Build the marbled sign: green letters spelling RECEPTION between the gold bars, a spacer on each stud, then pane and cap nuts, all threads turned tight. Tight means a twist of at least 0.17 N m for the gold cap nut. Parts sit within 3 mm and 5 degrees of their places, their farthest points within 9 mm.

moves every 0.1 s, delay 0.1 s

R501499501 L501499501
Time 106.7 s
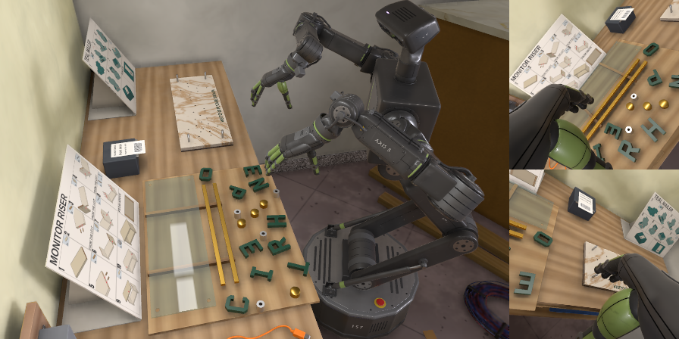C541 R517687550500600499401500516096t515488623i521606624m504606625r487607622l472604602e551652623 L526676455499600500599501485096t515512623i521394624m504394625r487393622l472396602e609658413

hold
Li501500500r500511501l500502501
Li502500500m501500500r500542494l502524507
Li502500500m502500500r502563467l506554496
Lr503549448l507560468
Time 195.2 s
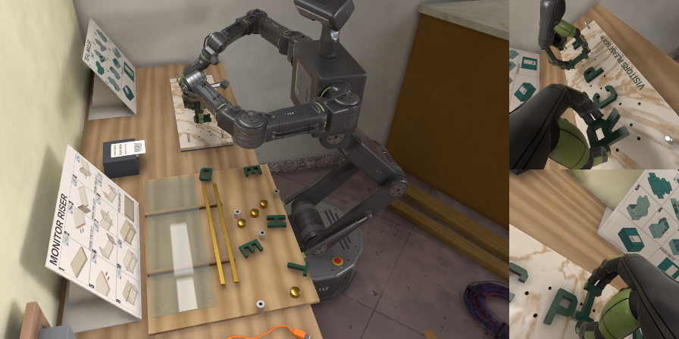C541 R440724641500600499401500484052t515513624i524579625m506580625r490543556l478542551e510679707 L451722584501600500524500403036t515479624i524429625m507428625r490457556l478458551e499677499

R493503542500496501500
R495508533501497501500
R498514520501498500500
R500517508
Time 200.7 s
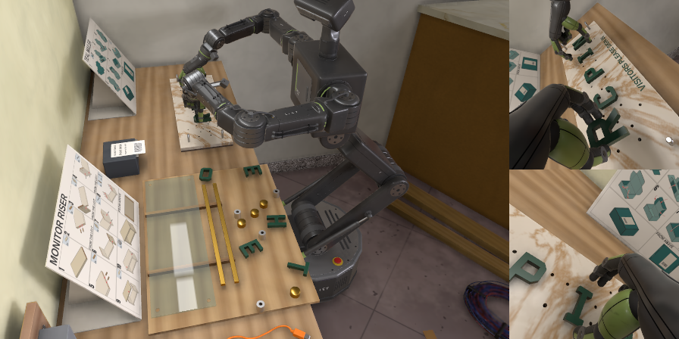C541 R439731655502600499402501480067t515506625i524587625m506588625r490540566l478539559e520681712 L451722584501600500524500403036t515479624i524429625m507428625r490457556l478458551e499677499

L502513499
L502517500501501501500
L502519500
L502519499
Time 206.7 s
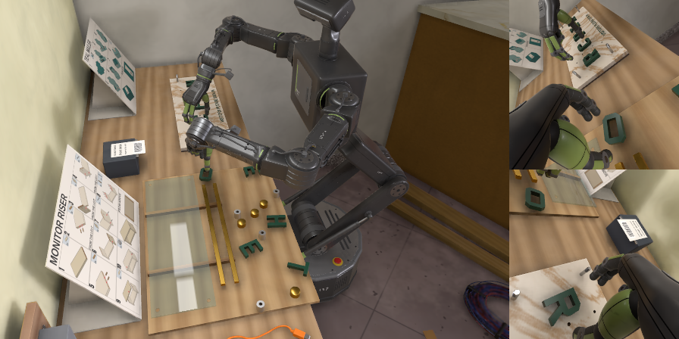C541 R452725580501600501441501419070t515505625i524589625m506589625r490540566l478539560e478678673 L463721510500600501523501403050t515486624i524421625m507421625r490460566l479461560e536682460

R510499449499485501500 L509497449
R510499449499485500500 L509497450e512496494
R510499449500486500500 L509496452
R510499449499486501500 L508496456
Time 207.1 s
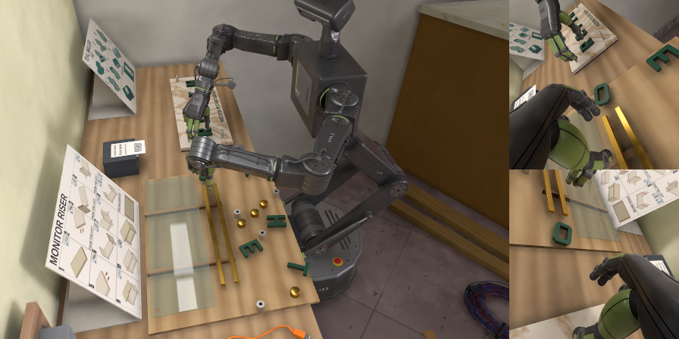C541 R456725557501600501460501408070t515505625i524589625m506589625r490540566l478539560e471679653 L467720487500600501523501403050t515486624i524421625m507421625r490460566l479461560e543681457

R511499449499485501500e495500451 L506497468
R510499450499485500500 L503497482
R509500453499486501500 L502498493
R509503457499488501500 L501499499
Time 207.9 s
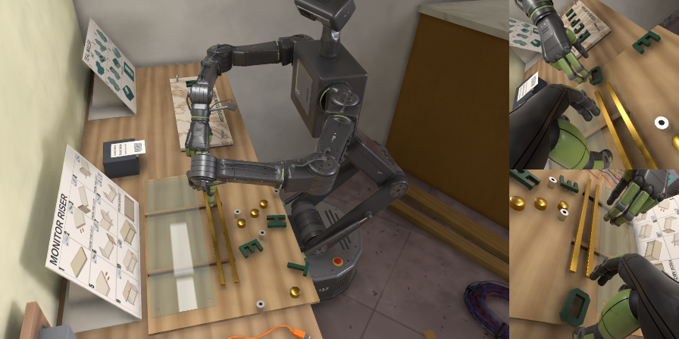C541 R462729521500600500494500400070t515505625i524589625m506589625r490540566l478539560e471684622 L469720474500600501523501403050t515486624i524421625m507421625r490460566l479461560e544681457

R500504502500500500500
hold
hold
hold
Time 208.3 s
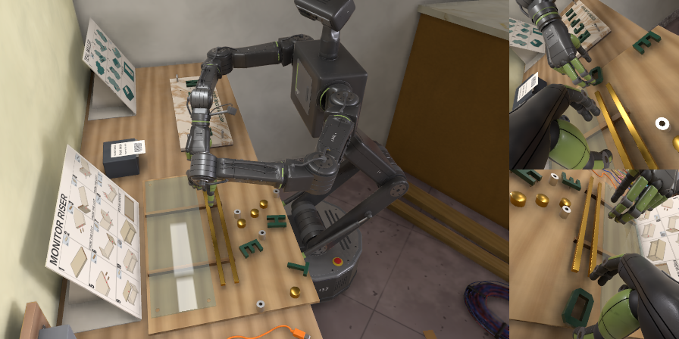C541 R462731522500600500494500400070t515505625i524589625m506589625r490540566l478539560e471685621 L469720474500600501523501403050t515486624i524421625m507421625r490460566l479461560e544681457

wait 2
R500499503 L501498503
hold
R501499503
hold
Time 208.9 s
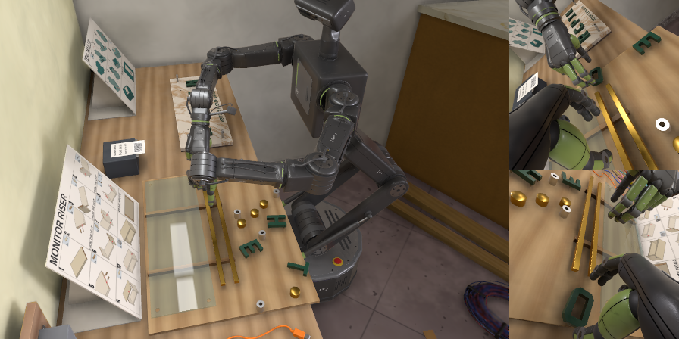C541 R462731522500600500494500400070t515505625i524589625m506589625r490540566l478539560e471685622 L469719475500600501523501403050t515486624i524421625m507421625r490460566l479461560e544681456

hold
R501501501
R501504501
R501508501
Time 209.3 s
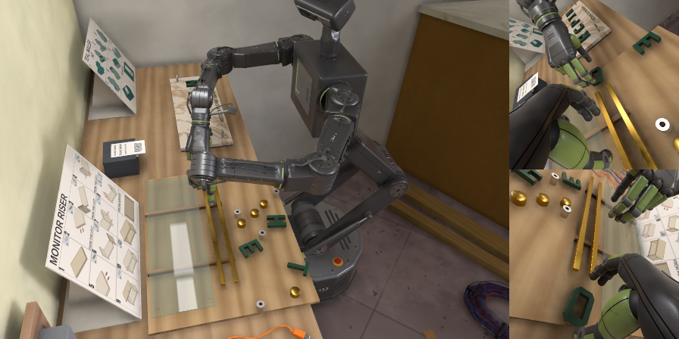C541 R462732522500600500493500400070t515505625i524589625m506589625r490540566l478539560e471685622 L469719474500600501523501403050t515486624i524421625m507421625r490460566l479461560e544681456

R501511501500499501500
R501510501e500502498
R500508501
R500505501
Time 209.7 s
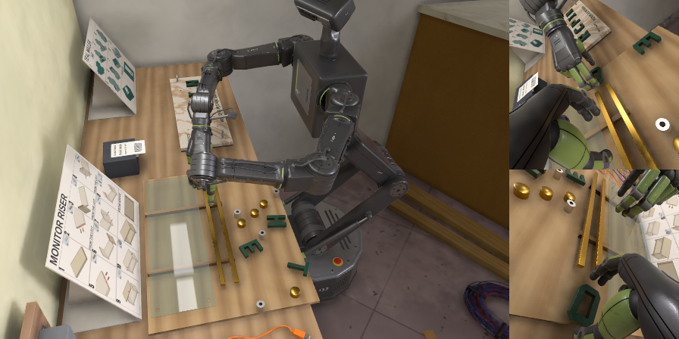C541 R462737522500600501494501400070t515505625i524589625m506589625r490540566l478539560e471687622 L469720474501600501523501403050t515486624i524421625m507421625r490460566l479461560e544682457

R501502501 L500498502
R501502501
hold
hold
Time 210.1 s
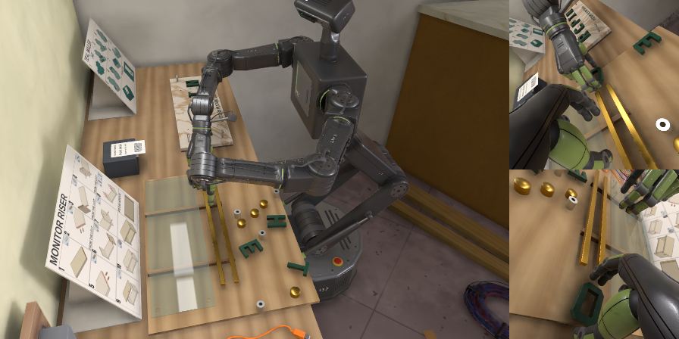C541 R462738522500600500494500400070t515505625i524589625m506589625r490540566l478539560e471688622 L469720475500600501523501403050t515486624i524421625m507421625r490460566l479461560e544682457

hold
Rt500504500i500494500m500495500
hold
Rt500504500i500495500m500495500
Rt500504500i500495500m500495500
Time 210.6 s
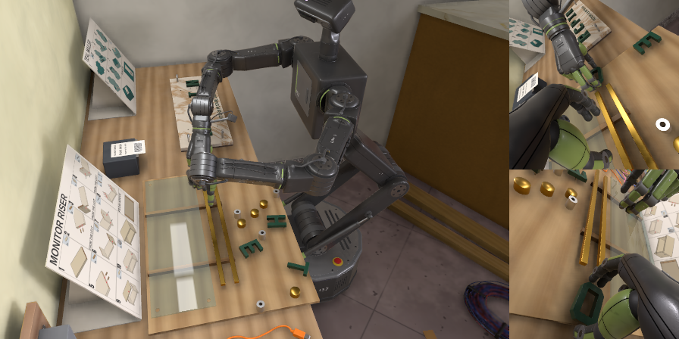C541 R462738522500600500494500400061t515508625i524584625m506585625r490540566l478539560e471688622 L469720475500600501523501403050t515486624i524421625m507421625r490460566l479461560e544682457

Rt500504500i500495500m500495500
Rt500504500i500495500m500495500
Rt500499500i499500500m500495500
Rt500506500i499497500m500498500
Rt501518498i499492499m500494498r500500498l501500498
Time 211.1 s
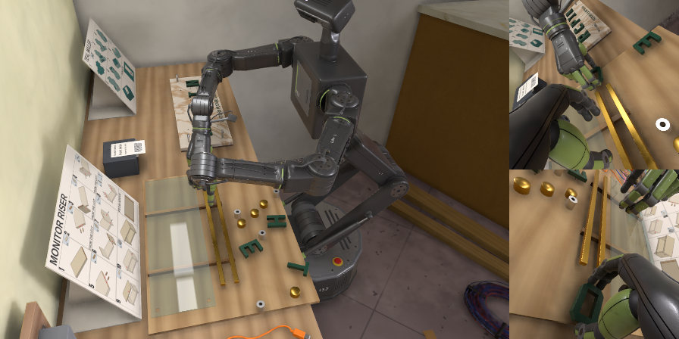C541 R462738522500600500494500400056t515509625i524580625m506579625r490540566l478539560e471688622 L469720475500600501523501403050t515486624i524421625m507421625r490460566l479461560e544682457

Rt502529495i499487498m500489497r500500497
Rt502530495i499486498m500487497r500500497l501500497
Rt502530494i499483498m499485497r500500497
Ri499483497m499485496r500500497l500500498
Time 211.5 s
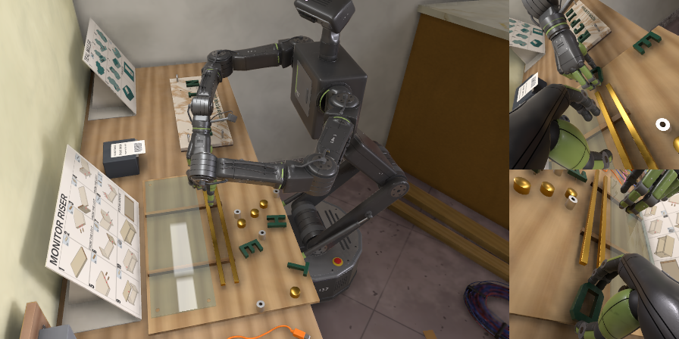C541 R462738522500600500494500400052t515512625i524579625m506579625r490540562l479539556e471688622 L469720475500600501523501403050t515486624i524421625m507421625r490460566l479461560e544682457

Rr500500497l500500498
Rr500500497l500500498
R501496501
R501491501i498485498r500501497l500501498
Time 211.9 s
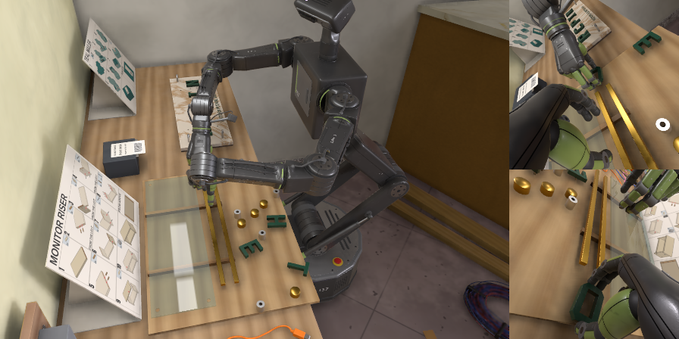C541 R462738522500600500494500400052t515512625i524578625m506579625r490540559l479539554e471687622 L469720475500600501523501403050t515486624i524421625m507421625r490460566l479461560e544682457

R501484501
R501475502
R500472507500502500500i499484497r499501499l500501499
R498475515500504500500
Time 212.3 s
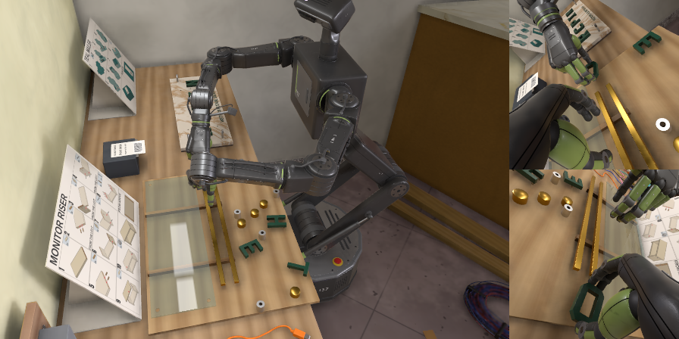C541 R462729523499600500493500400052t515512625i523579626m506579625r490541557l478541552e470683623 L469720475500600501523501403050t515486624i524421625m507421625r490460566l479461560e544682457

R495483528500507500500
R493491540500510500500m500486497r500502499l500501499e496490539
R492497548500512499500
R492498551500512499500
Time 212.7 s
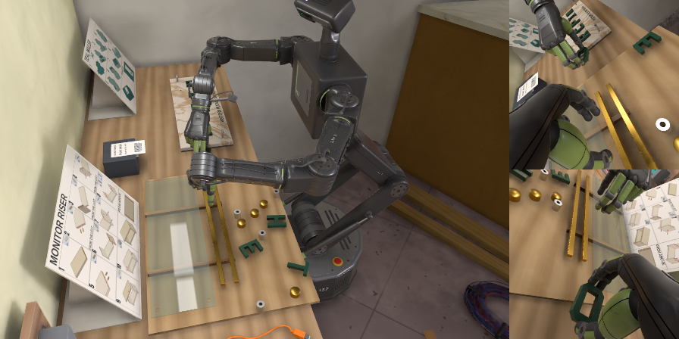C541 R459724539500600500479500402052t515512625i524579625m506579625r490543556l478542551e469679639 L469719475500600501523501403050t515486624i524421625m507421625r490460566l479461560e544681457

R492500552500513500500
R492499552500513500500
R492499551501513500500e510495545
R491499551501513500500e513494544
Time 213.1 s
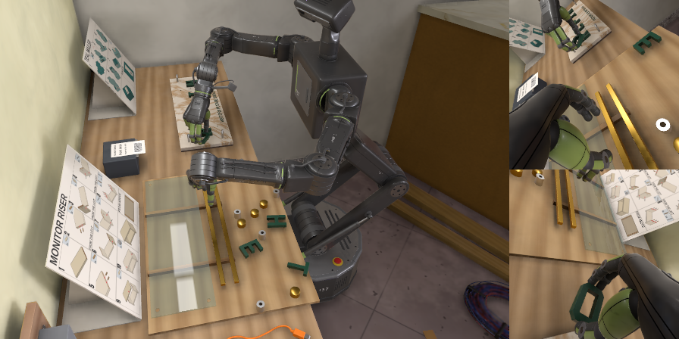C541 R455724561500600500460500408052t515512625i524579625m506579625r490543556l478542551e472678660 L469720475500600501523501403050t515486624i524421625m507421625r490460566l479461560e544682457

R491499551501513499500
R492499551501513499500
R492500551500512500500
R491500551500512500500
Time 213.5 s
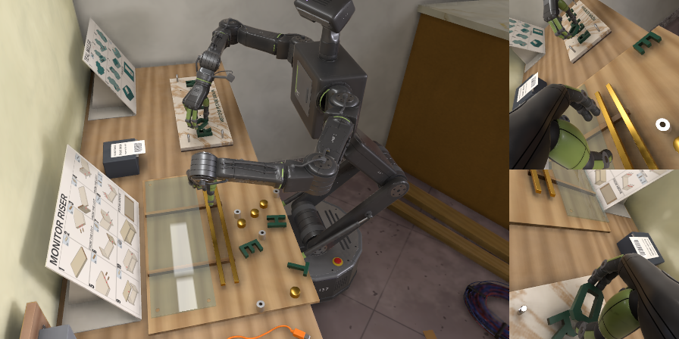C541 R451724583500600500443500418052t515512625i524579625m506579625r490543556l478542551e481678679 L469720475500600501523501403050t515486624i524421625m507421625r490460566l479461560e544682457

R491499551501513500500
R491499551501513500500e527499535
R492499551500513500500e529497532
R492499552500513500500
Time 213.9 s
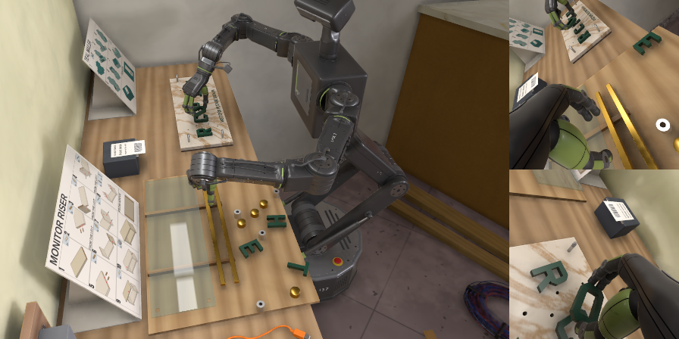C541 R447724606500600500428500431052t515512625i524579625m506579625r490543556l478542551e493678695 L469719475500600501523501403050t515486624i524421625m507421625r490460566l479461560e544681457

R491499551501513500500
R491499551501513500500
R491499551500513500500
R491499551500513500500
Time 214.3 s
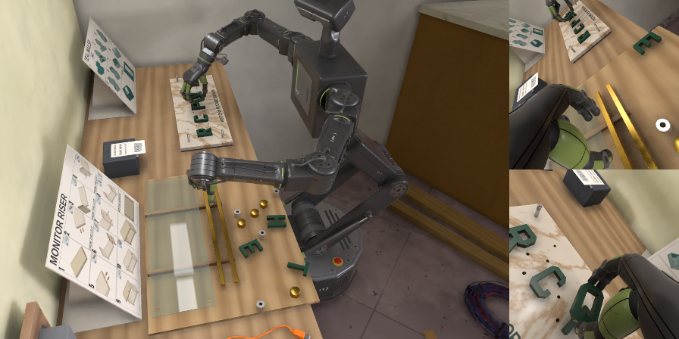C541 R443724629500600500415500447052t515512625i524579625m506579625r490543556l478542551e507679705 L469720475500600501523501403050t515486624i524421625m507421625r490460566l479461560e544681457

R491499550501513500500
R492500550501513500500
R492500550500513500500
R491499550500513500500
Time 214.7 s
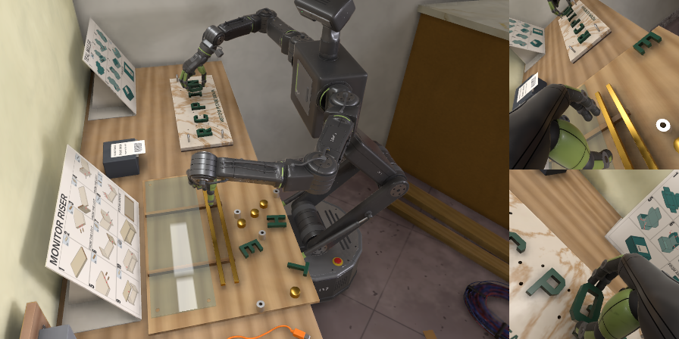C541 R440725651500600500407500465052t515512625i524579625m506579625r490543556l478542551e519680711 L469720475500600501523501403050t515486624i524421625m507421625r490460566l479461560e543681457

R492501545500511500500
R494507536501509500500
R497513523501506500500
R500517510
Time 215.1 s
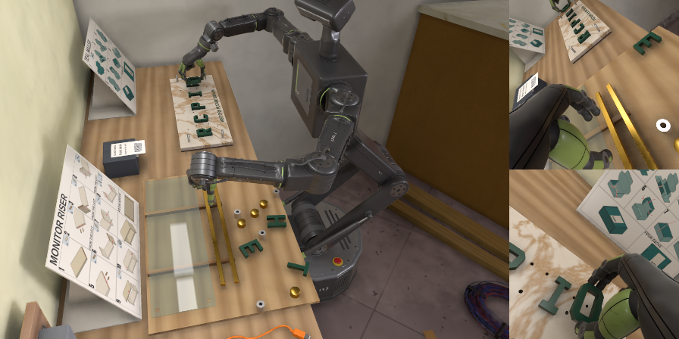C541 R437728667501600500403501478052t515512625i524579625m506579625r490543556l478542551e525681714 L469719475500600501523501403050t515486624i524421625m507421625r490460566l479461560e543681457

R501517502
R501512500
R501507500
hold
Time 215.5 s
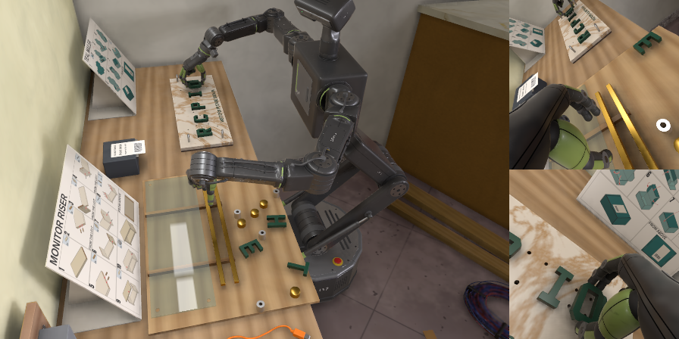C541 R437734667501600500402501478052t515512625i524579625m506579625r490543556l478542551e525681714 L469720475500600501523501403050t515486624i524421625m507421625r490460566l479461560e543681457

hold
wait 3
R501498498
hold
hold
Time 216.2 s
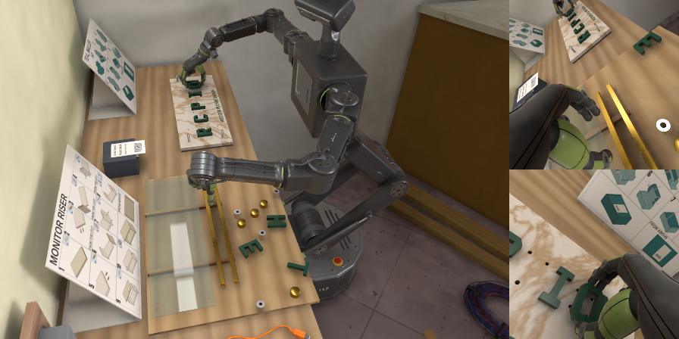C541 R437734667501600500402501478052t515512625i524579625m506579625r490543556l478542551e525681714 L469720475500600501523501403050t515486624i524421625m507421625r490460566l479461560e543681457

hold
R501500500499501500500
R500500500
R499501500
R499502500499500501500
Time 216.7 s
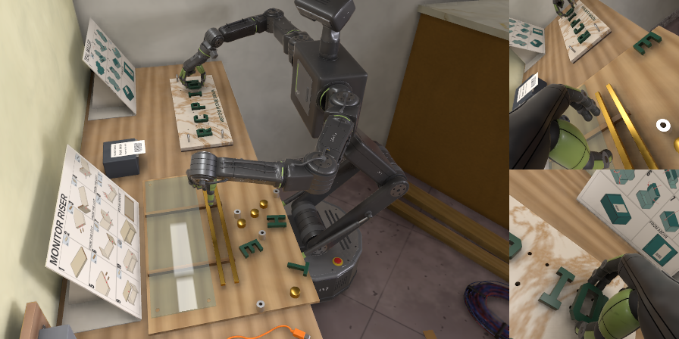C541 R436734667501600500402501479052t515512625i524579625m506579625r490543556l478542551e524681713 L469720475500600501523501403050t515486624i524421625m507421625r490460566l479461560e543681457

R499502500498500501500
R500502500
R501503500
R501503500
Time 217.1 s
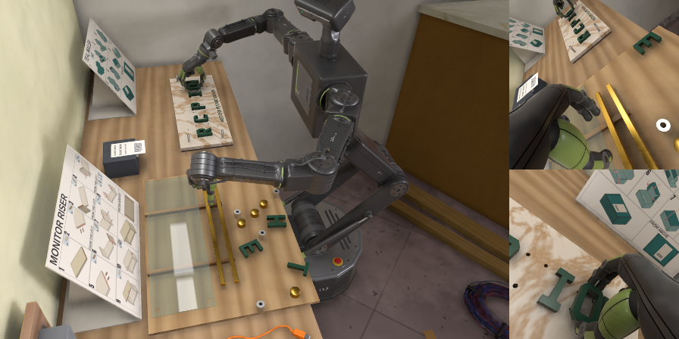C541 R436736667500600498402500479052t515512625i524579625m506579625r490543556l478542551e525681713 L469720475500600501523501403050t515486624i524421625m507421625r490460566l479461560e543681457

R500504500
R501506500
R501508500
R501509500
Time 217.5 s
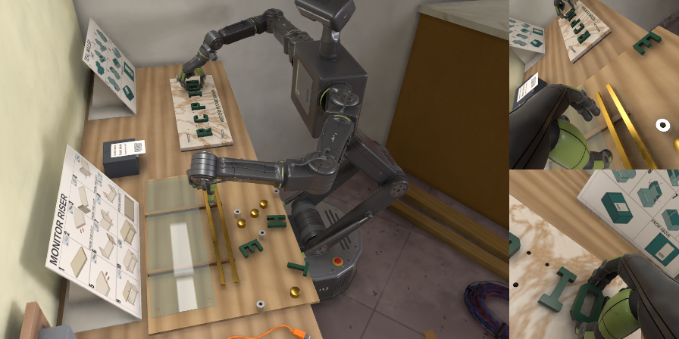C541 R435737667500600498402499479052t515512624i524578625m506579625r490543556l478542551e524682713 L469719475500600501523501403050t515486624i524421625m507421625r490460566l479461560e543681457

R501507500
R502507500
hold
hold
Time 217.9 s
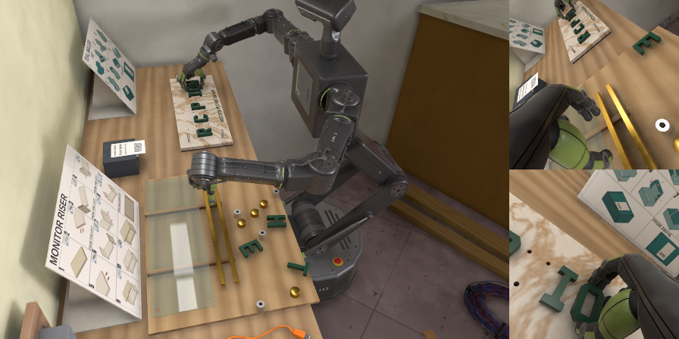C541 R435738666499600498402499479052t515511624i524578625m506579625r490543556l478542551e524682713 L469719475500600501523501403050t515486624i524421625m507421625r490460566l479461560e543681457

hold
R502503501t502528495i499486498m500487497
R502500501t501513499i500494499m500494499
Rt500499500i500501500m500501500
Rt500497500i500502500m500502500
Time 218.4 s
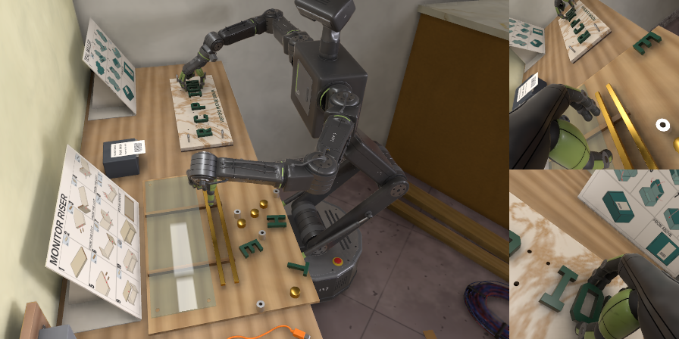C541 R435738666500600498402499479054t515510624i524579625m507580625r490543556l478542551e524682713 L469720475501600501523501403050t515486624i524421625m507421625r490460566l479461560e543681457

Rt500496500i500504500m500504500
Rt500494500i500508500m500508500r500499502l500499501
R501498500t500496500m500508500r500498506l501498505
R500494500t500499500i500503500m500508500r500499505l500499503
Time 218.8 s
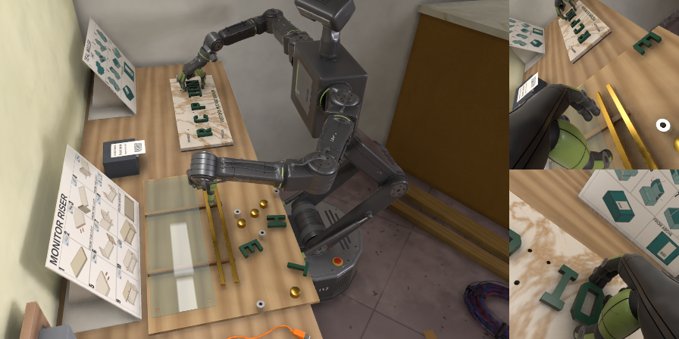C541 R436738667500600498402500479067t515505624i524587625m507587625r490542558l478541553e524682713 L469719475500600501523501403050t515486624i524421625m507421625r490460566l479461560e543681457

R500488500m500503500r500499503l501499505
R501483500t500501500m500499500r500500502l501499504
R501483500r500500502
R501487500m500498500r500500502l500500502
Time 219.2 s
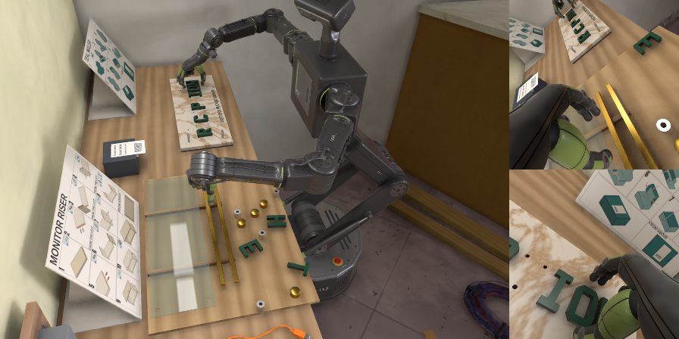C541 R436733667500600498402500479067t515506624i524587625m507589625r490541563l479539558e525681713 L469719475500600501523501403050t515486624i524421625m507421625r490460566l479461560e543681457

R501493500r500500502l500500501
R501497500r500500502
hold
Rr500499501
Rt500499500i500502500m500502500r500499501
R501495500
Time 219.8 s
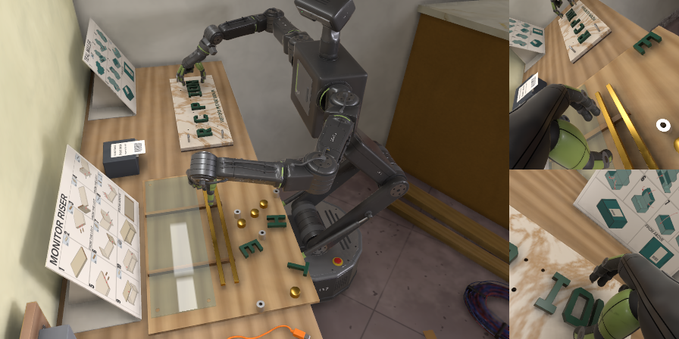C541 R436731667500600498402500479067t515506624i524587625m507588625r490540565l479539559e525681713 L469720475500600501523501403050t515486624i524421625m507421625r490460566l479461560e543681457

R501491500
R501485500
R501481500
R501483500
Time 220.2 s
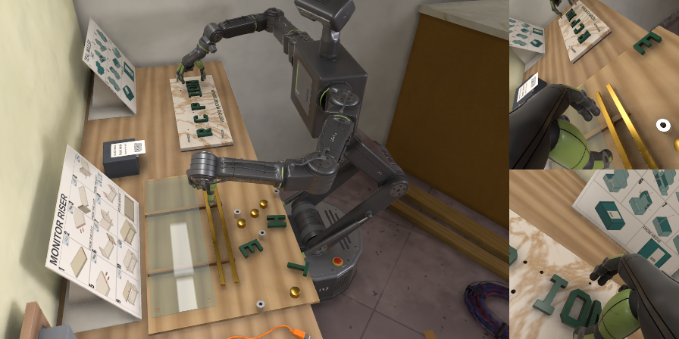C541 R436726666500600498402499479069t515505624i524589625m507589625r490540566l479539559e525681713 L469720475501600501523501403050t515486624i524421625m507421625r490460566l479461560e543681457

R501489500
R501494500
hold
hold
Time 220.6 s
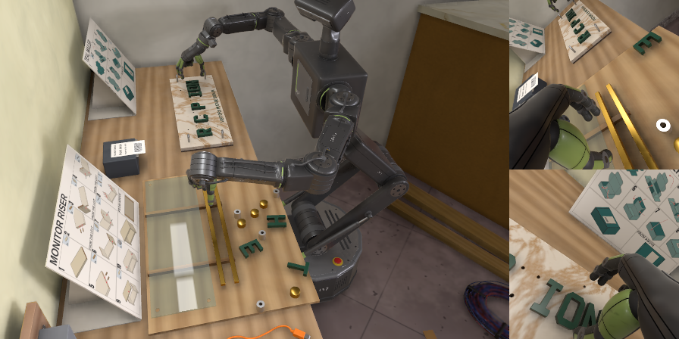C541 R436723667500600498402500479069t515505624i524589625m507590625r490540566l479539559e524680713 L469720475500600501523501403050t515486624i524421625m507421625r490460566l479461560e543681457

hold
B500503503
B500510511
B499521522
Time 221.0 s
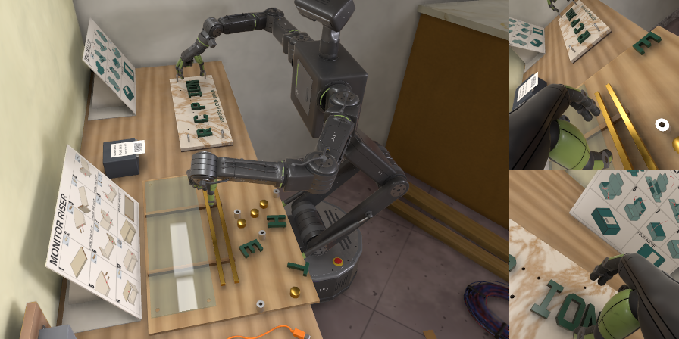C541 R435723664500600497403500478069t515505624i524589625m507590625r490540566l479539559e523680711 L470719473501600500524500403050t515486624i524421625m507421625r490460566l479461560e545681455

B498532534
B497542545
B496550554
B495556560
